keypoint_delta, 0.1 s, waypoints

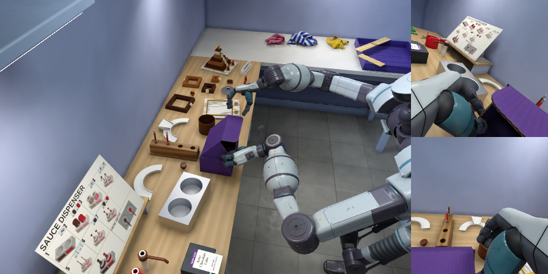R 155 966 1322, -29 92 -26, -81 -9 58, 65, tips 21 15 153, 30 101 154, 6 101 155. L 92 1097 1110, -62 57 54, 67 1 75, 2, tips 22 -47 153, 30 -72 156, 6 -68 153. Base. Camera 1234, -1 66 75, 100 1 0

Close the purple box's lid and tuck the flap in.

R473492466528506523524512501t500500500i500500500m500500500 L500500502497501495503501501t501491497i499509496m500500500 B500499500
